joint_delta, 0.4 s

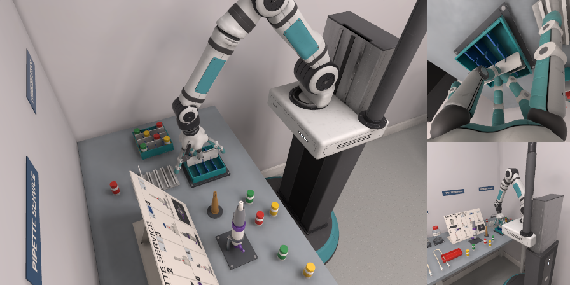R joints 6 32 118 -7 39 89, 476 -59 80, -16 -6 -98, 2 -100 6, 1, tips 0 -7 147, 100 -33 140, 6 7 148, -6 7 148, -91 -30 145. Torso joints 712. Base. Camera 730 696 947, -27 -65 -71, -92 39 0

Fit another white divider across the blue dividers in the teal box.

R501512498499490501499t499508495i500500500m493490492r508492493l500500500 B500500500
